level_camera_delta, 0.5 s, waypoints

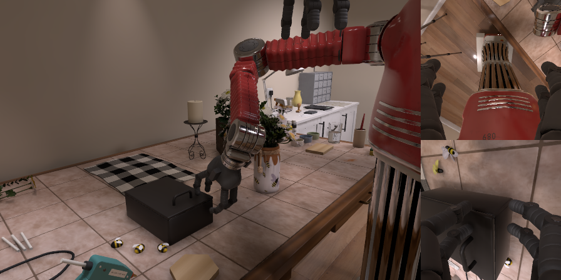R -9 370 738, -38 85 36, 60 52 -61, 47, tips 18 -32 147, 18 31 147, -18 31 147, -18 -35 147. L 158 -53 482, 0 100 0, 0 0 100, 126, tips 18 74 147, 18 -74 147, -18 -74 147, -18 74 147. Camera 448, -1 26 97, 100 2 0

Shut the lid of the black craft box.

R509412493499500497533t500484500i500516500m500517500r500486501 L498500501
